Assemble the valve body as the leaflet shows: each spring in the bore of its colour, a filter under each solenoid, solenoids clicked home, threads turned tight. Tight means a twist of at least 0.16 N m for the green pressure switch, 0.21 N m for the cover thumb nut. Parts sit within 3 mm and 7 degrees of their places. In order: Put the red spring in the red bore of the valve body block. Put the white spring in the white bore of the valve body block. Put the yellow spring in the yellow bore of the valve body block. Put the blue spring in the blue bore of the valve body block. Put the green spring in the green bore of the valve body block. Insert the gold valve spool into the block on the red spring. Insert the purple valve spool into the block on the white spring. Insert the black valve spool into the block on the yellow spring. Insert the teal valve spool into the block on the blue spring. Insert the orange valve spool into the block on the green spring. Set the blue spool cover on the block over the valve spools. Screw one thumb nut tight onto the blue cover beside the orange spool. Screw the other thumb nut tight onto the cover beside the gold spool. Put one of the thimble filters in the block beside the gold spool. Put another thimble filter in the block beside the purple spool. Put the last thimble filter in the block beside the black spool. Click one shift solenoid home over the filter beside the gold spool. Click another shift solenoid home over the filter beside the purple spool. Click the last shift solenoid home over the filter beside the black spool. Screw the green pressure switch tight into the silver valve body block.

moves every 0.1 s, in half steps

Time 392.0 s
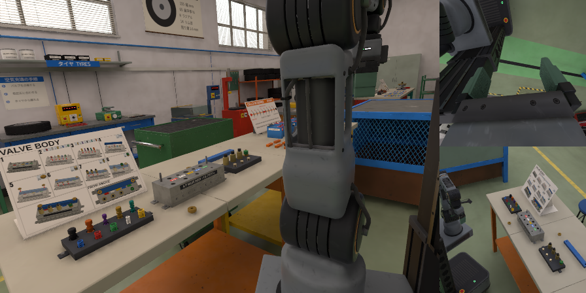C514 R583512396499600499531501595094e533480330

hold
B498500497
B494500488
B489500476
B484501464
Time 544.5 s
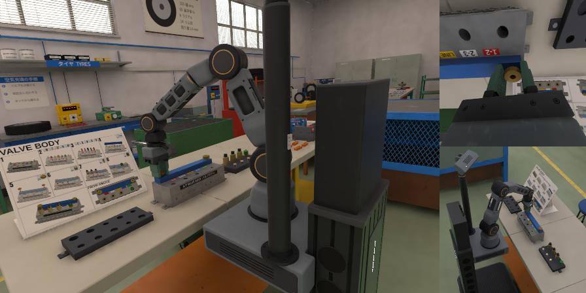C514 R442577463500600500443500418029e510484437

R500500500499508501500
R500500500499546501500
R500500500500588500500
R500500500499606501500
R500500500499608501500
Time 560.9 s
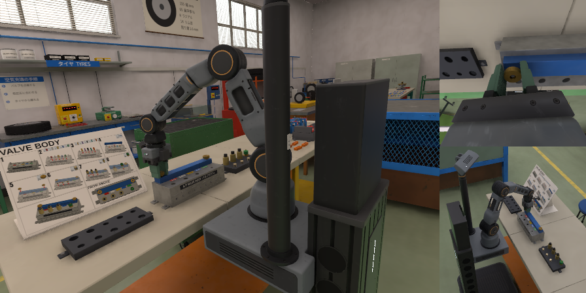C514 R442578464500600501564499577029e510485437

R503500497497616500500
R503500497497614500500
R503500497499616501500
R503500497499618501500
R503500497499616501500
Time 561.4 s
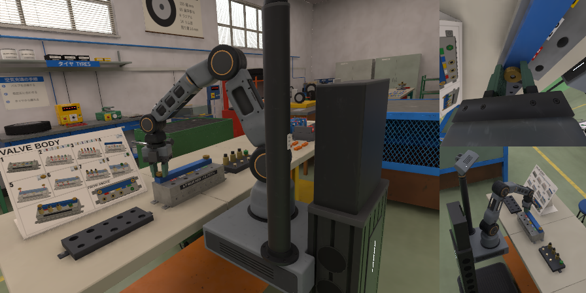C514 R442578464501600500597500477029e510485437

R501500496499612501500
R500500497499586501500
R500500497499560501500
R500500497499548501500
R500500497499546501500
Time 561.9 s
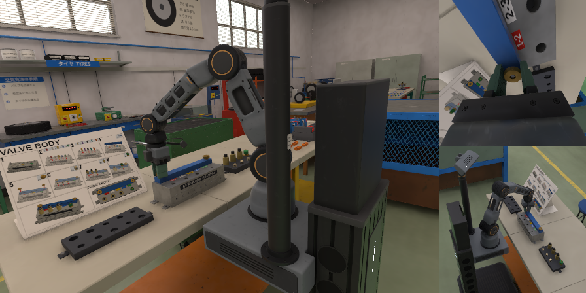C514 R442578464500600500556500417029e510485437

R500500497500548500500
R500500497500544500500
R500500497499528501500
R501500499
hold
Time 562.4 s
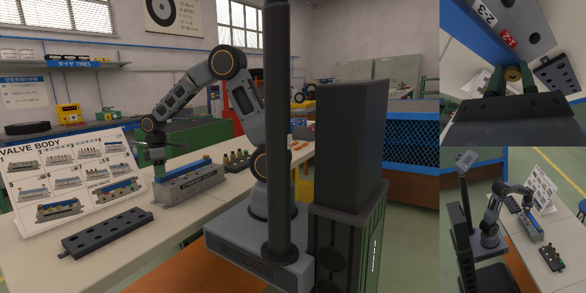C514 R442578464499600500529500404029e510484437

hold
R501500499500512500500
R501500499500522500500
R501500499500518500500
hold
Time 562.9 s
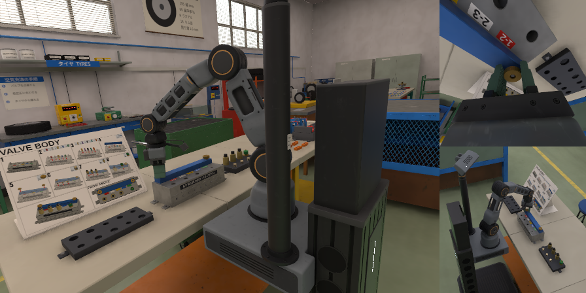C514 R442578464499600500519500402029e510484437

hold
R501500499499512499500
R501500499499524499500
R501500499500530500500
R501500499500528500500
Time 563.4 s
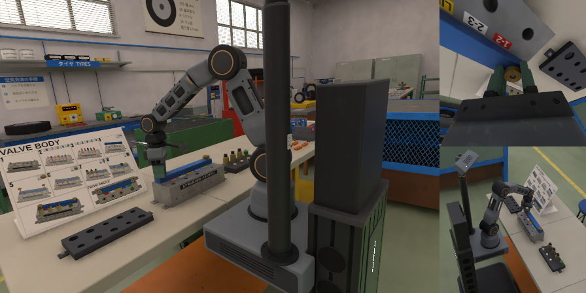C514 R442578464500600500504500400029e510484437

R501500499500518500500
hold
hold
R499500499500502500510
hold
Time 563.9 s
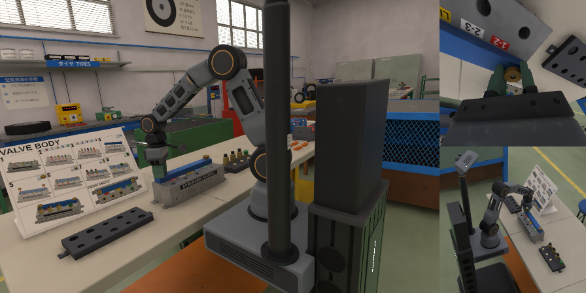C514 R442578464500600500496500400029e510484437

hold
R500500500
R501498501
R500484500
R500468500500500500488
